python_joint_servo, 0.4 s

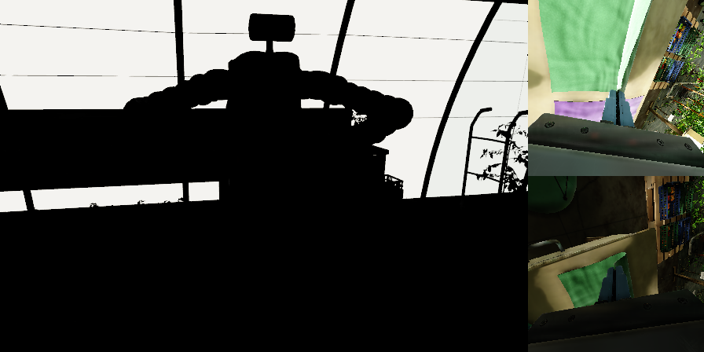R joints 78 40 -109 125 65 -43 91, 538 23 871, 0 53 -85, 0 85 53, 2. L joints 80 17 -103 88 71 -104 75, 765 24 870, 0 53 -85, 0 85 53, 2. Torso joints 754. Base. Camera 1861 -434 1282, -95 22 -23, 22 98 1
right.servo_j([1.360, 0.697, -1.897, 2.190, 1.138, -0.747, 1.584])
right.gripper.move(0.002)
left.servo_j([1.391, 0.292, -1.804, 1.541, 1.239, -1.821, 1.303])
left.gripper.move(0.002)
torso.move(0.754)
base.move(0.000, 0.000, 0.000)

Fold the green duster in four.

right.servo_j([1.303, 0.808, -1.922, 2.168, 1.191, -0.545, 1.403])
right.gripper.move(0.003)
left.servo_j([1.451, 0.135, -1.977, 1.410, 1.336, -1.818, 1.337])
left.gripper.move(0.000)
torso.move(0.756)
